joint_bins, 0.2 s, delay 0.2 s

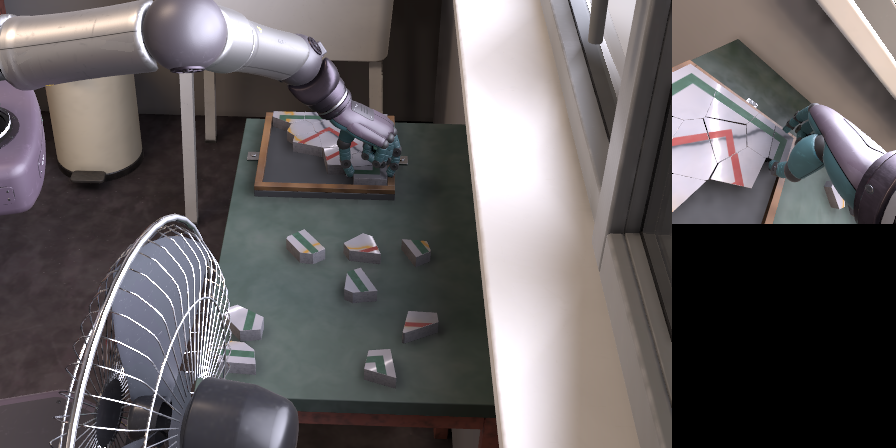R joints 30 74 57 92 -118 51 94, 653 50 36, 1 -2 -100, 97 -25 2, 33, tips 15 15 124, 15 79 125, 7 45 63, -10 42 56, -22 41 51. Torso joints 694. Base. Camera 235 -1382 1052, 20 77 -60, 97 -24 1

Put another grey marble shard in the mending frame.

128 128 128 128 128 128 128 127 128 123 128 128 133 128 128 128 133 128 125 130 128 128 131 128 128 128 128
